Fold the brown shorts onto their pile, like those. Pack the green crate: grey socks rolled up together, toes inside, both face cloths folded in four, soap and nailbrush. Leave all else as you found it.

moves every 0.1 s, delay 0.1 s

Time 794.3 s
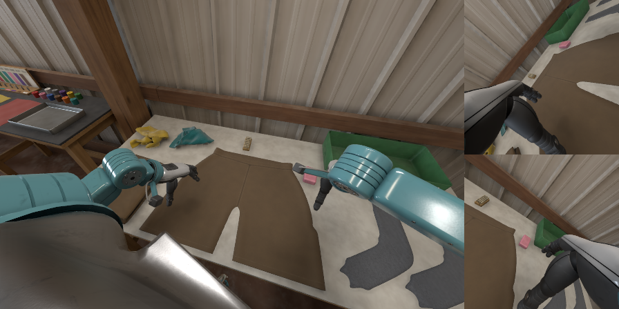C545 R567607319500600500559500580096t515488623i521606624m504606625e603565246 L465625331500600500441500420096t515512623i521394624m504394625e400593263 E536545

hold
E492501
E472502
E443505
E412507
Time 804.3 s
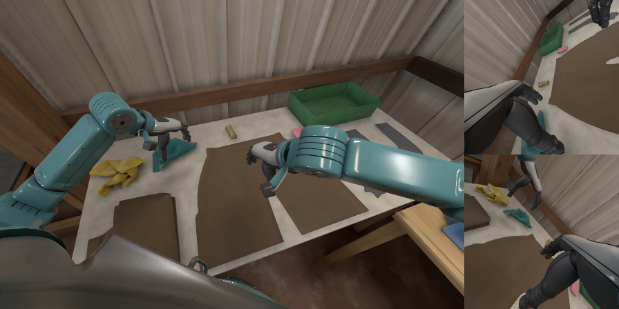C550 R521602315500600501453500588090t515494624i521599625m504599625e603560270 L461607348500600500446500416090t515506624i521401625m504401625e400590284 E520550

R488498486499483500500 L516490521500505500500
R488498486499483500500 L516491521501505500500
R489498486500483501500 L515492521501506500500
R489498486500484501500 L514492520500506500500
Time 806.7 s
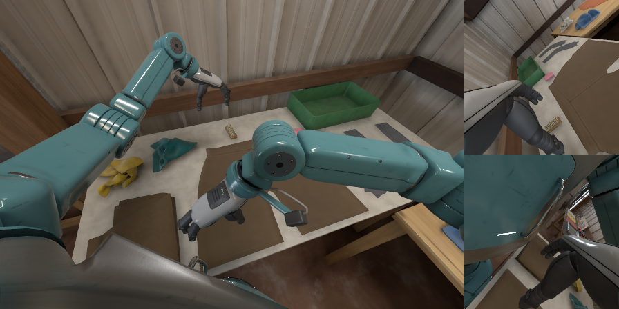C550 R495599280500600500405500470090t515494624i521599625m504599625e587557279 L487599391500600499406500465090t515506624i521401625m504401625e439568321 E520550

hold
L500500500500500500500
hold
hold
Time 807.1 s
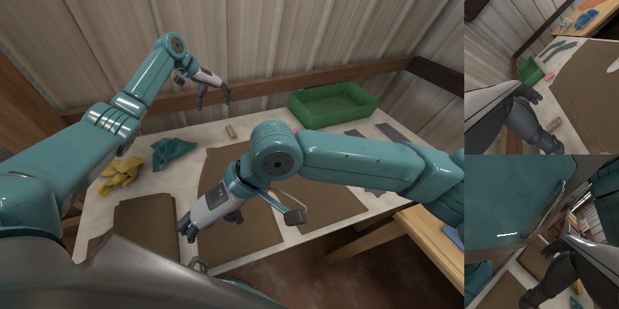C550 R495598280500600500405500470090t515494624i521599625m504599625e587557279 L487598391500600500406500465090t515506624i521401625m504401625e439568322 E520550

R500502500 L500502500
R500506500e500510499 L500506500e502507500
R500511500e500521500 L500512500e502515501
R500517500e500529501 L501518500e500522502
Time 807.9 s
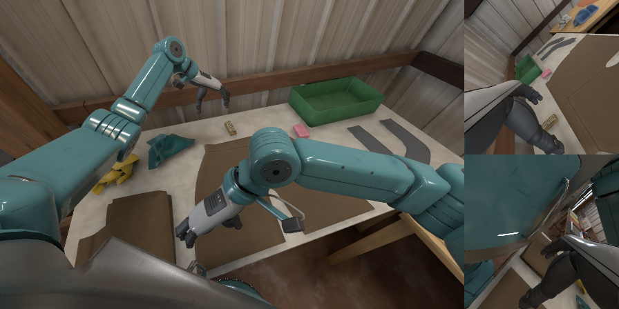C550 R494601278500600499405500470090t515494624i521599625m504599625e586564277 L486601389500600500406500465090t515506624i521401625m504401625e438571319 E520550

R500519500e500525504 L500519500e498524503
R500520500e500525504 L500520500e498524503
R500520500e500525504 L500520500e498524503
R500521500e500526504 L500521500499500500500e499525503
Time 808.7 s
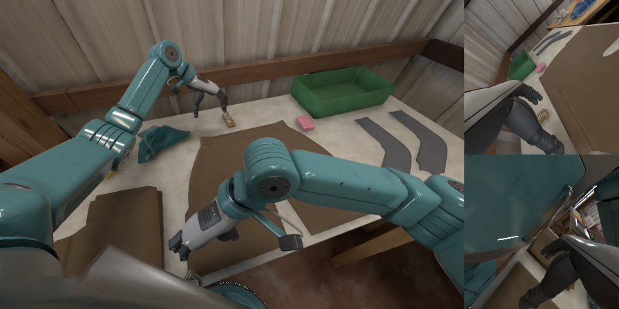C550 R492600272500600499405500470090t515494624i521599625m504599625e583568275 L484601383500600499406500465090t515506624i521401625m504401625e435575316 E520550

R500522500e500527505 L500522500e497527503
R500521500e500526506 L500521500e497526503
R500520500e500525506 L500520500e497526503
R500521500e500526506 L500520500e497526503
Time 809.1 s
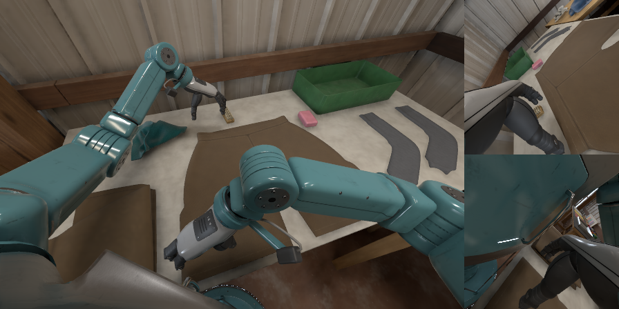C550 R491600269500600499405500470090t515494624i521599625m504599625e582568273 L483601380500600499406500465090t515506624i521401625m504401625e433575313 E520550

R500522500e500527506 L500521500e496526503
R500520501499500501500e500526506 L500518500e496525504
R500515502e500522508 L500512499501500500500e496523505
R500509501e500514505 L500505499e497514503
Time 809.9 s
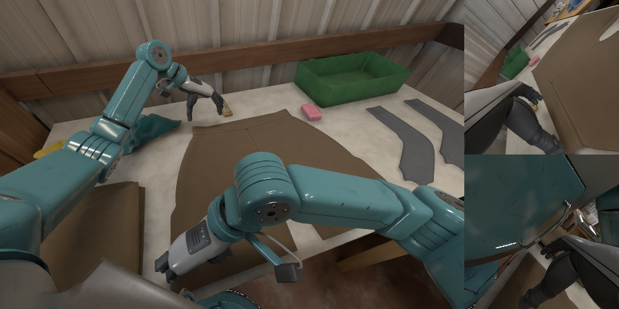C550 R489598264499600499405499470090t515494624i521599625m504599625e580571272 L481598375500600500406500465090t515506624i521401625m504401625e428578311 E520550

hold
hold
R500501500 L500502500
R500502500 L500503500
R500503500 L500504500
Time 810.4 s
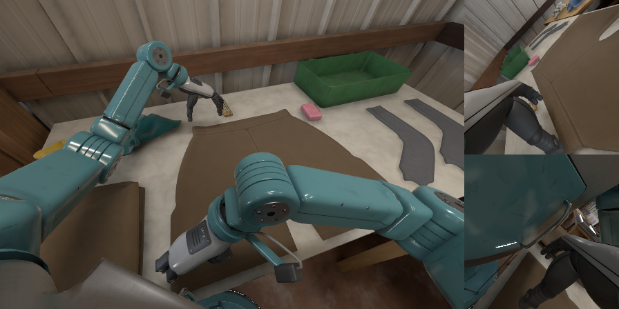C550 R489599264499600499405499470090t515494624i521599625m504599625e580571272 L481598375500600500406500465090t515506624i521401625m504401625e428578311 E520550

R500503500 L500503500
R500503500 L500503500
R500503500 L500503500
R500503500 L500504500
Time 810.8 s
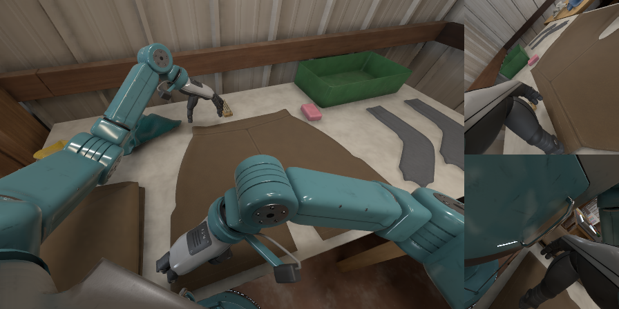C550 R489600264499600499405499470090t515494624i521599625m504599625e580572272 L481600375500600500406500465090t515506624i521401625m504401625e428579310 E520550

L500504500
R500502500 L500503500
R500503500 L500503500
R500503500 L500504500
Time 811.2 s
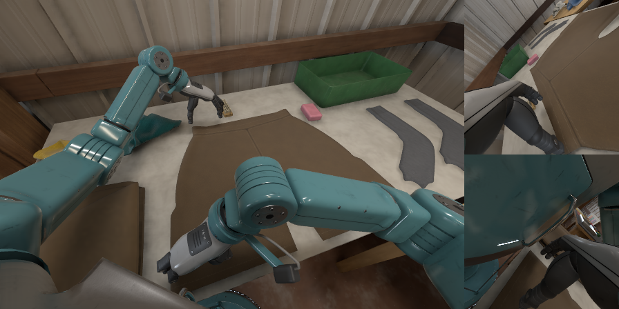C550 R489601264499600498405499470090t515494624i521599625m504599625e580572272 L481601375500600500406500465090t515506624i521401625m504401625e428579310 E520550

R500503500 L500504500
R500503500 L500503500
L500503500
R500501500
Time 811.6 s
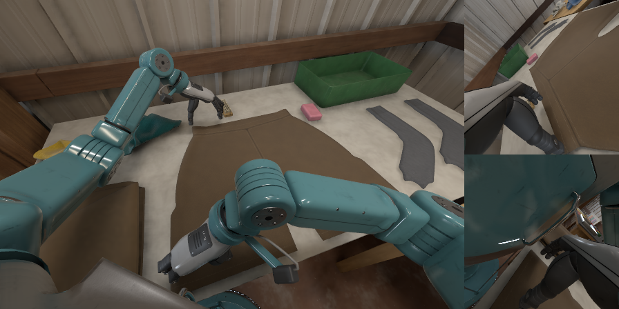C550 R489602264499600498405499470090t515494624i521599625m504599625e580573271 L481602375500600500406500465090t515506624i521401625m504401625e428580310 E520550

hold
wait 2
R499500501 L499500501 B500498500
R497500503 L497500503 B499496500
R495500505 L495500505 B497493500
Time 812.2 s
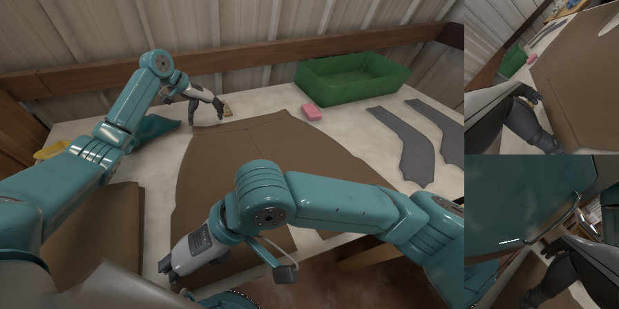C550 R489602264499600498405499470090t515494624i521599625m504599625e580573271 L481602375500600500406500465090t515506624i521401625m504401625e429579310 E520550

R492500507 L492500507 B496491500
R491500508 L491500508 B495489500
R491500510 L491500510 B494488500
R490500510 L490500510 B494487500
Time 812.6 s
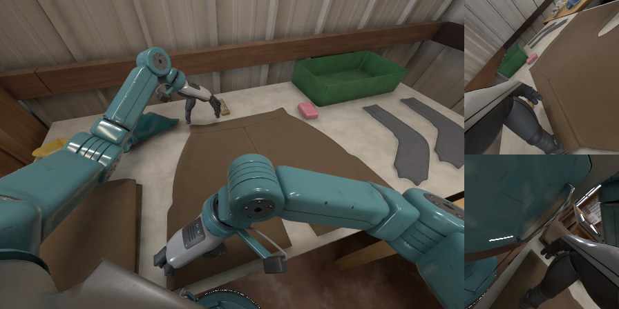C550 R486602268499600498405499470090t515494624i521599625m504599625e577572272 L477603378500600500406500465090t515506624i521401625m504401625e429577310 E520550

R490500509 L490499509 B495487500
R490500509 L491500509 B495488500
R492500508 L492500509 B495490500
R493500506500500500500 L493500506 B496492500
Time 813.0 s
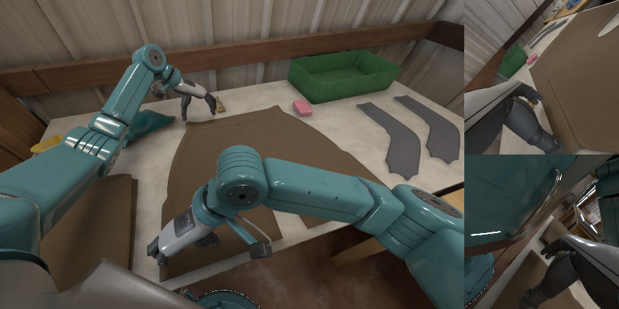C550 R481602272499600498405499470090t515494624i521599625m504599625e572572273 L473602382500600500406500465090t515506624i521401625m504401625e429575312 E520550

R495500505 L495500504 B498494500
L498501503
hold
hold
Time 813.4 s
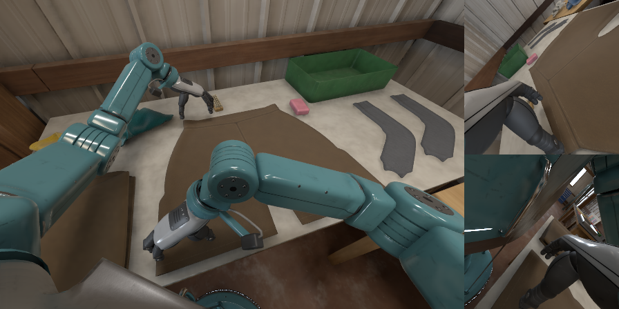C550 R480602273499600498405499470090t515494624i521599625m504599625e571571274 L472602384500600500406500465090t515506624i521401625m504401625e428574313 E520550

hold
hold
R496507498e498496502 L501507499500502500500
R491515497501500500500e496494503 L503514498500503500500
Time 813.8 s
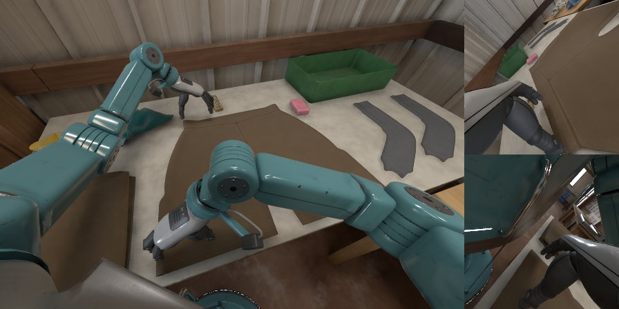C550 R480602273499600498405499470090t515494624i521599625m504599625e571571275 L472603384500600500406500465090t515506624i521401625m504401625e429574313 E520550

R489519497502500499500e493498502 L503519497500503500500
R490518497e492504500 L503517497500503500500
R494511497 L502511498500502500500
hold
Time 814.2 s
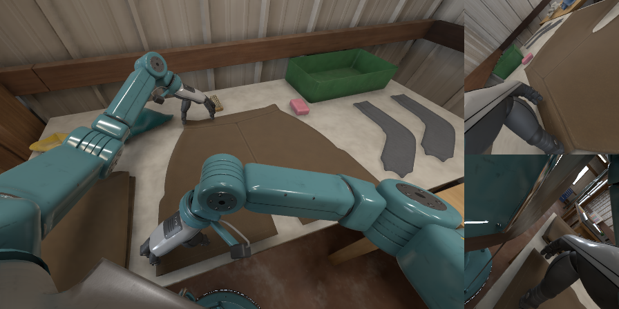C550 R476610272500600500405500470090t515494624i521599625m504599625e568571275 L473609382500600500405500469090t515506624i521401625m504401625e429576312 E520550

R500500500
hold
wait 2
R500501500 L500501500
R500503500 L500503500
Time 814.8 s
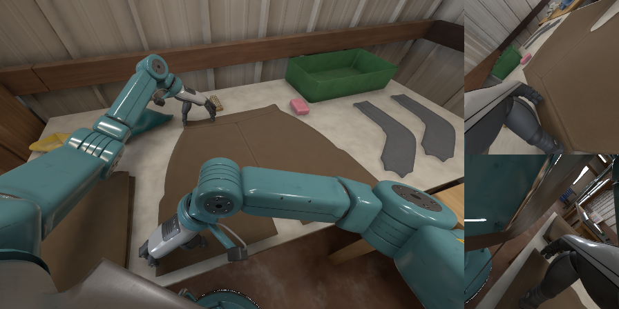C550 R476610272500600500405500470090t515494624i521599625m504599625e568571275 L473610382500600500405500470090t515506624i521401625m504401625e429576312 E520550

R500503500 L500504500
R500503500 L500503500
R500503500 L500503500
R500503500 L500503500
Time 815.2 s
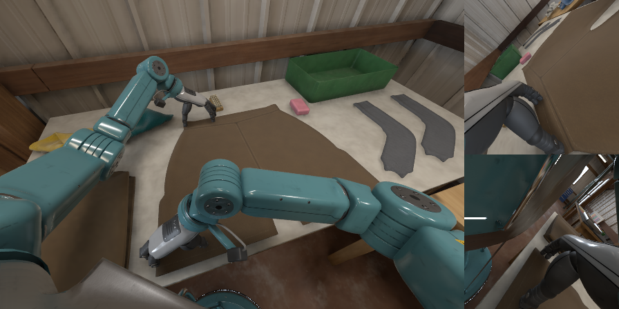C550 R475611272500600500405500470090t515494624i521599625m504599625e568572275 L473611382500600500405500470090t515506624i521401625m504401625e430577312 E520550

R500503500 L500503500
R500503500 L500504500
hold
R500503500
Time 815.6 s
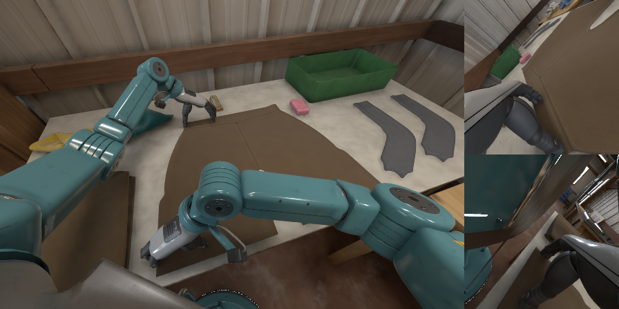C550 R475612272500600500405500470090t515494624i521599625m504599625e568572274 L473612383500600500405500470090t515506624i521401625m504401625e430577312 E520550

L499504500
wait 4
R501502501t500504501i500498501m500498501 L500503500t500495501i500502500m500502500
Rt500514502i500491501m500495500 L501503500t500488502i500507501m500504500
R502502501t501527502i500483502m500490500 L502504500t501476502i500515502m500509501
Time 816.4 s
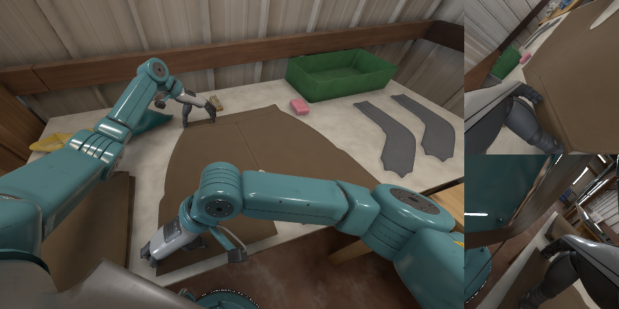C550 R475612272500600500405500470089t515495625i521598626m504599625e568573274 L473612383500600501405501470088t515505624i521402625m504401625e430577312 E520550

R503502501t502539499i499476501m500486500 L502504501t502463499i499523501m500513500
R503503501t503536496i499478499m500488499 L502504501t502463496i499524500m500513500
R502504501t503528494i500484497m500490499 L502504501t502473494i499520498m500511499
R502503500t504532486i500473491m500473496 L501504501t501476490i500526493m500523497
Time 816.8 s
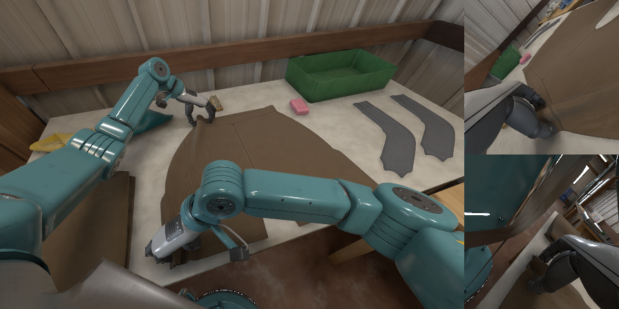C550 R477612272501600501405501470033t514530625i520572626m504584625e569572275 L474612383501600500405501470033t517468624i521423627m504416625e430577312 E520550

R502501500t502516493i500483495m500479498 L501504501t500491496i500517495m500518498
R502500501t501504498i500493498m500488499 L502503501t499500500i500507498m500510499
R502500501t500487504i500507502m500508502 L502501501t498517505i500491502m500493502
R503501501t500483504i501508502m500508502 L502501501t498519504i500490502m500494502
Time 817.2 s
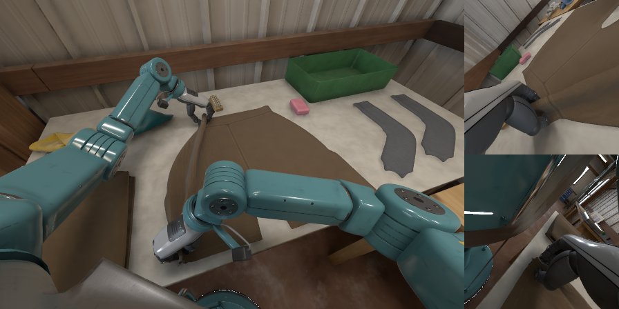C550 R477612272500600500405500470006t516542620i520562623m504564623e570572274 L475612383500600500405500470008t517459620i521439623m504434623e431577312 E520550

R503501501t499475504i501516502m500513502 L502501501t498525503i500483502m500488502
R502500501t499486503i500506501m500502501 L503502501t499513502i501492501m500497501
R502501501t499484501i500507500m500505500 L503503501t500514501i501489501m500493501
R503501501t500491501i500501500m500501500 Lt500508501i501494501m500497501
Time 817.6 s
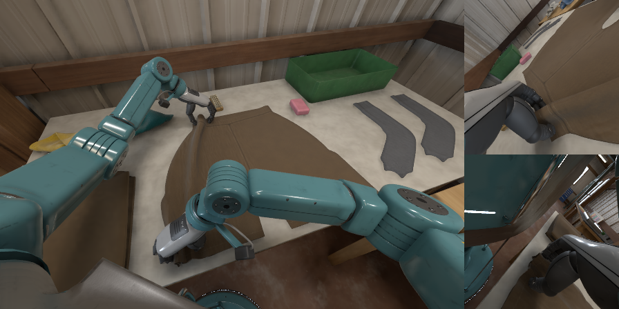C550 R478612273500600500405500470039t515521624i521574626m504575626e571572274 L476612384500600500405500470042t515482624i521426625m504425625e432576313 E520550

R503501502t500486500i500507500m500507500 L502503500t500510500i500490500m500492500
R503501502t500493500i500502500m500502500 L503503500t500505500i500494500m499496500
R503502501t501495500i500502500m500502500 L503504501t500502500
R503502501t501509499i500494499m500497499 L503504501t501493500i500503500m500502500
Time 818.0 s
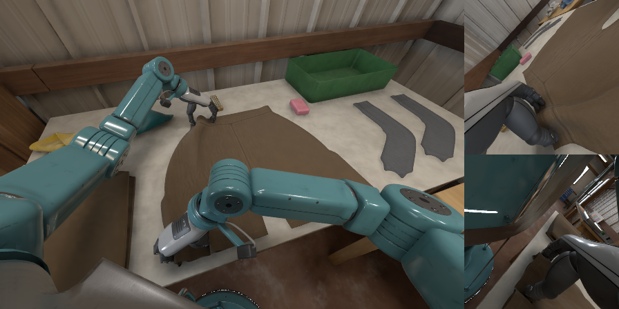C550 R479612273500600500405500470054t515510625i521579626m504579625e572572274 L477612384500600500405500470058t514491625i521418625m504419625e433576313 E520550

Rt502524496i500486497m500492498 Lt502476497i499513499m500507499
R502502501t503537491i499478495m500488497 L503503501t503463492i499522496m500511498
R503502501t503536489i499478494m500487497 L503503501t503462488i499525494m500514497
R503501501i500484496m500489498 L503503500t502474490i500520494m500514497
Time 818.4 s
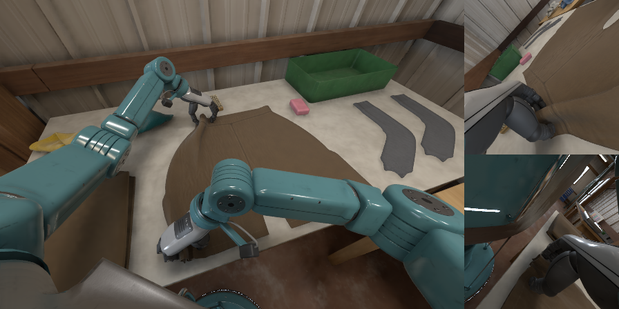C550 R480613273501600500405501470013t516538620i520561622m504570623e573572274 L478612384500600500405500470017t517464620i520435623m504428624e434576313 E520550

R502501501t501509498i500491498m500493500 L502502500t500491498i500509498m500509499
R502502501t501505499i500493498m500497500 L502502501t500496499i500507499
R502502501t499496502i500499500m500502501 L502502501t499505503i500500501m500499502
R503502501t499487504i500505502m500504502 L502503501t498514505i500495502m500496502
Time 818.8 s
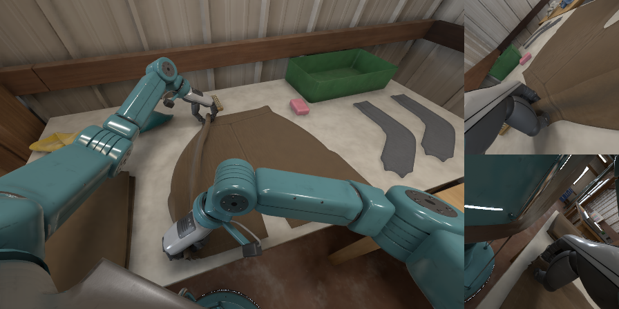C550 R481613274500600500405500470005t517542619i521561623m504563623e574573273 L479612384500600500405500470003t517457619i521440623m504437623e434576314 E520550

R503502501t498485504i500507502m500504502 L502503501t498516505i501492502m500495502
R503502501t499489504i500504502m500501502 L503504501i501494502m500497502
R503503501t499491503i500503501m500499501 Lt499509502i501495502m500499502
R503504502t500496502i500500501m500499500 L502505501t500502501i500498501m500500501
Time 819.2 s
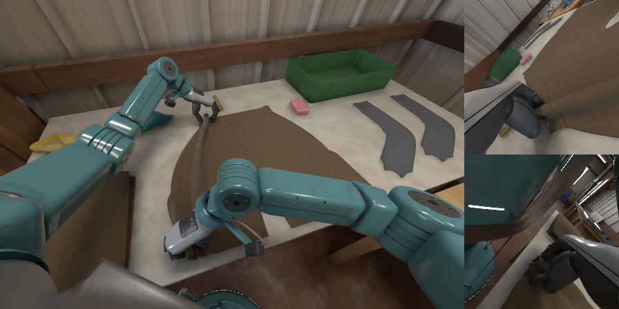C550 R482612274500600500405500470020t515532623i521566625m504567625e574573274 L480612385500600501405501470020t515470624i521436624m504434625e435575314 E520550

R504504502t501510498i500492498m500496498 L502505501t501489498i500504499m500502499
R504503503t503523492i500483495m501492497 L502505501t502475492i499512496m500506498
R503503502t504532485i499478491m501488495 L503504501t504465485i499519493m500510496
R502501501i499482492m500490496 Lt503472486i499517493m500509497
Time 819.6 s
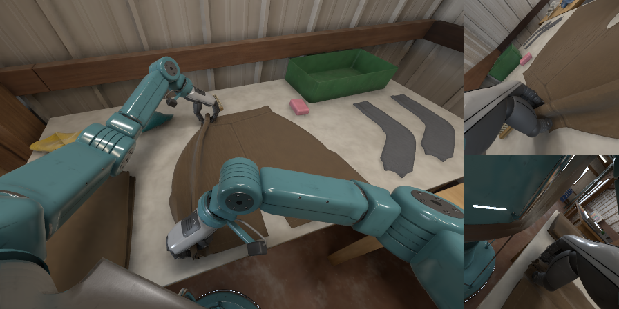C550 R483613274500600500405500470005t516541621i521560624m504562624e575572273 L481612385500600500405500470004t516459621i521441623m504438623e436575314 E520550

R502501501i499482492m500491497 L502502501t503475487
R503502502i499481492m500491497 L503503501t503475487i499517493m501507498
R503502501t503525487m501490497 L503503501t503474487i500518493
R503502501t503526487i500480492 L503503501m501508497
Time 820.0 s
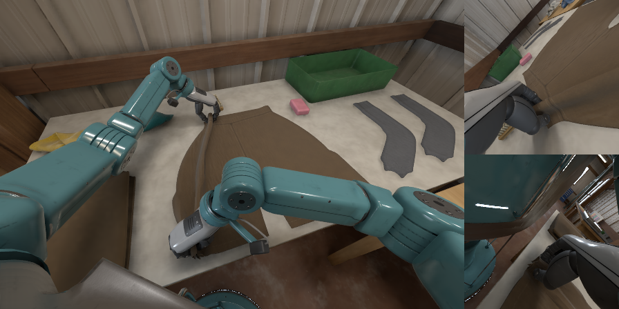C550 R484613275500600500405500470003t516542621i519560624m504560624e576573273 L482612385500600500405500470002t516458621i520441623m504441623e437575314 E520550

R503503502 L503503501t503473486i500520492m500508497
Rt503527486i500479491m500490496 Lm500509497
Rt503527486i497479491 Lt502472485
Ri499478491
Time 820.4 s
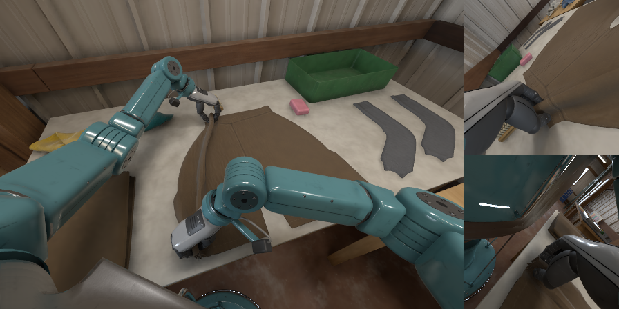C550 R485613275500600500405500470002t516542621i518560624m504559624e577573273 L483612385500600500405500470001t518458622i523442624m505442624e437575315 E520550

R501502501m501490496 L501504501t502471485i497520491m500509496
Rt504528486
hold
Rt504529485m500490495 Lt502470484i490516493m500510496
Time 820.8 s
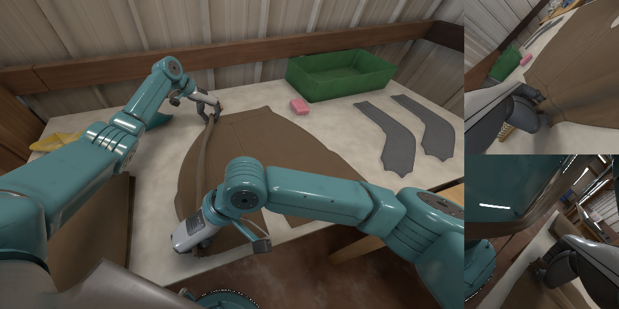C550 R485612275500600500405500469002t516542622i516559624m504558624e577572273 L483612386500600500405500470000t517458622i530445623m505442624e438574315 E520550

Ri503477490
Li492517492
Lt505471485i496520491
hold
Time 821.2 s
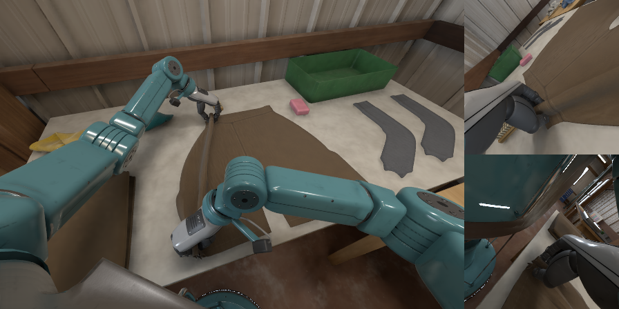C550 R485612275500600500405500470001t518542622i523559625m503558624e577572273 L483612386500600500405500470000t514457622i523442624m504442624e438574315 E520550

Rt502530484m501489495 Li497521491
Lt506471484
R501502500 Lt506470484m500511495
R503500501m502490496 L500503500i496521490
R505495501499500501500 L501502500500500502500m501511495
R509488502499500502500 L502499501500500503500
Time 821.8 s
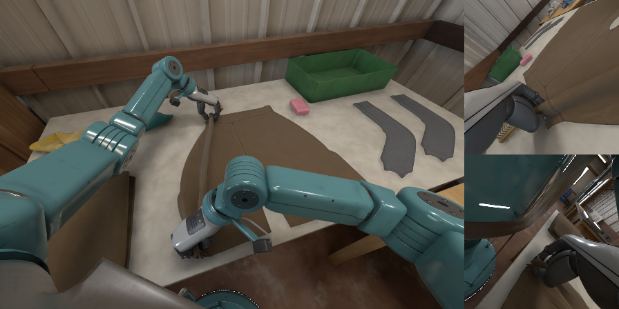C550 R486612275500600500405500470001t519542622i525558625m504557624e578572273 L483612385500600500405500470000t514457622i523443625m503442624e438574315 E520550

R512481503499500503500m500490495 L504496501500501504500
R514475505499500504500 L505492502500501505500
R516473505499500505500t502530484 L506490502500500505500i496522490
R519473506498501505500 L505491501500500505500
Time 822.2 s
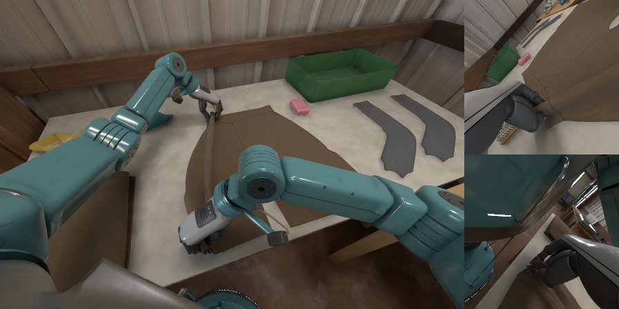C550 R490603276495600499405495470000t518542622i525558625m503555624e584569272 L484610386494600500405494471000t514457623i523443625m504442624e440571316 E520550

R521474507498500504500 L505492501501500505500
R523476507498500504500t502530484i494477490 L505494501501500506500t505469483i495521490m500512495
R524477507498500505500 L504494501500501506500
R525479507498500505500m501491496 L504495501500501506500
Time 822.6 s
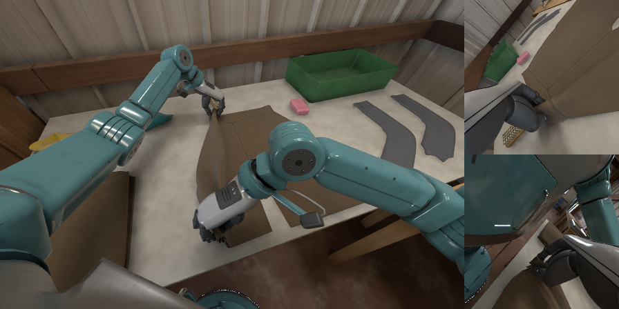C550 R499593279488599496405488471000t517543622i525558625m503555624e593567269 L486607386486599501405487470000t514457623i523443625m504442625e443568318 E520550

R525479508498500505500i495476489m501490496 L504495501501500505500i497522490
R525479508498500505500t503531483 L504496501501500505500
R525480508499500505500i496475488m502490495 L504496501500500506500
R523482507499500505500 L504497501500501506500i496522489
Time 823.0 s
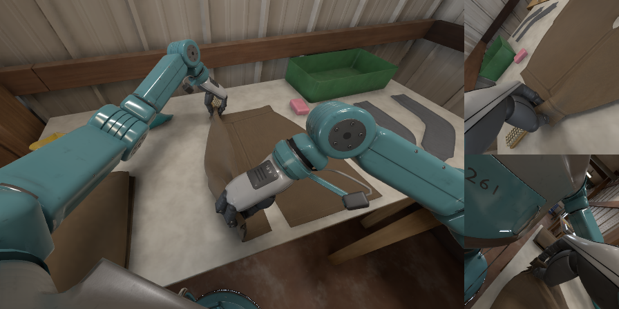C550 R510583282480598494407479471000t516543623i522558626m503554624e601565264 L487604387478598502407480471000t514457623i524443625m504442625e446565319 E520550

R520484505498500504500 L503497501500501505500t506468482
R513489504 L502498501
R508494503499500501500 L501499500500500501500
R503497501
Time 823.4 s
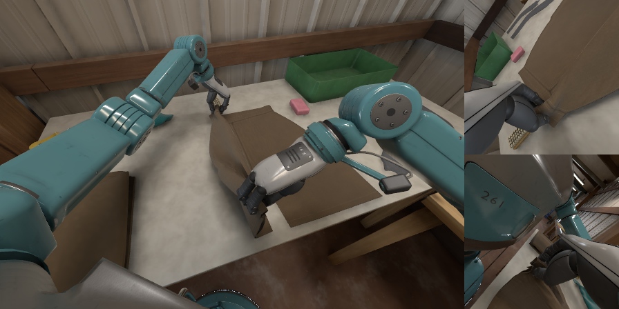C550 R517578284476597492408475472000t516543623i522558626m504554624e604564262 L488603387473596502408474472000t513457623i523443625m504443625e448563320 E520550

R501499500
hold
hold
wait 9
B503496500
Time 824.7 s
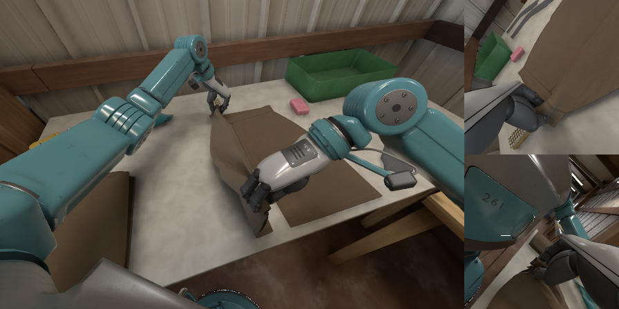C550 R517577284475597492408474472000t516543623i522558626m504554624e605564262 L488603387473596502408474472000t513457623i523443625m504443625e448563320 E520550

B511486500
B520473500
L503501501500500501500 B527464500
B530460501
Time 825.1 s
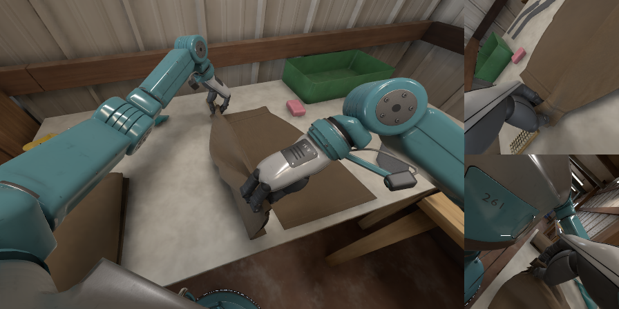C550 R517577284475597492408474472000t516543623i522558626m504554624e607564263 L488603387473596502408474472000t513457623i523443625m504443625e451564320 E520550

B527463501
B521472500
R499499499 L499499500 B511486500
hold
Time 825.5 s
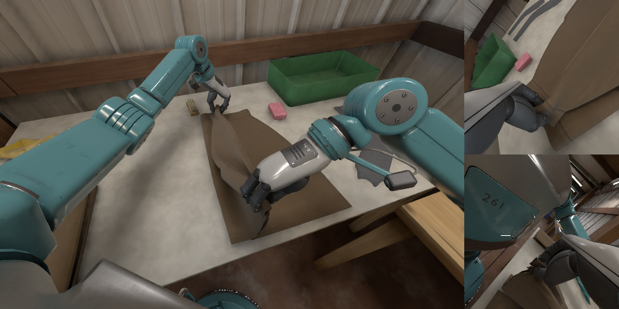C550 R517577284475596492408474472000t516543623i522558626m504554624e604564262 L488603387472596502408474472000t513457623i523443625m504443625e448563320 E520550

hold
hold
hold
hold
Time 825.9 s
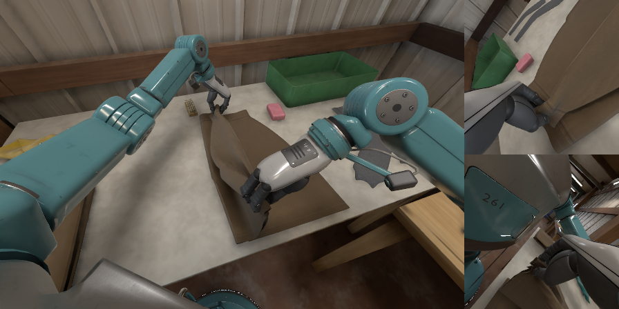C550 R517577284475597492408474472000t516543623i522558626m504554624e605564262 L488603387472596502408474471000t513457623i523443625m504443625e449563320 E520550

hold
hold
hold
R500500500
hold
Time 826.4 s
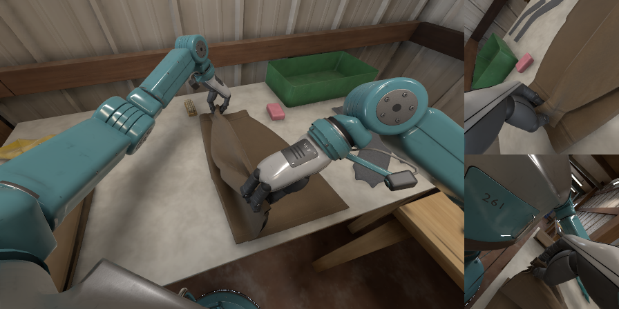C550 R517577285475597492408474472000t516543623i522558626m504554624e605564262 L488603387472596502408474472000t513457623i523443625m504443625e449563320 E520550

hold
R503502501500500501500 L501500500500500501500
R506505501499500502500 L501501500501501502500
R512509503499500504500 L503501500502502504500
R518513505498500505500 L504502500503502506500
R523517506498500507500 L506502501503502508500
